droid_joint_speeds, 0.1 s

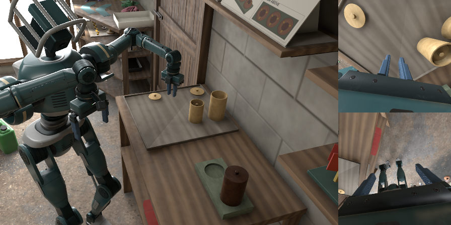R joints 125 35 -95 101 -59 99 -113, 397 -126 358, 0 0 -100, 0 -100 0, 110. L joints 86 108 -88 118 90 -88 102, 271 503 141, 0 1 -100, 100 5 0, 23. Torso joints 420. Base. Camera 1084 -646 1024, -47 66 -58, 79 61 4

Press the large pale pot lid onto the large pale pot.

[0.00, 0.00, 0.00, 0.00, 0.00, 0.00, 0.00, 0.00, -0.19, 0.73, -0.31, 0.28, -0.14, 0.46, -0.43, 0.79, -0.001, 0.000, 0.000, 0.00]
